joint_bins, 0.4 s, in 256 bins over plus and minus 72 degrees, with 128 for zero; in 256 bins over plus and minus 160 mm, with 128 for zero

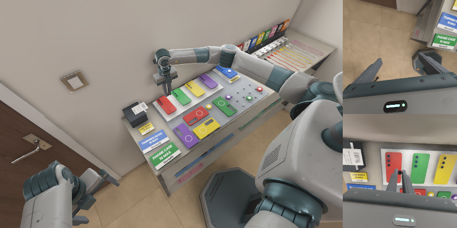R joints 83 22 -77 72 -99 99 -105, 723 -134 119, -1 0 -100, -44 -90 1, 15. L joints -29 126 22 101 119 -74 23, 541 482 252, 0 0 -100, 0 -100 0, 128. Torso joints 722. Base. Camera 270 375 866, 38 -43 -82, -81 -59 -6

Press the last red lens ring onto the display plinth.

125 120 125 116 125 122 118 13 128 128 128 128 128 128 128 255 128 128 128 128
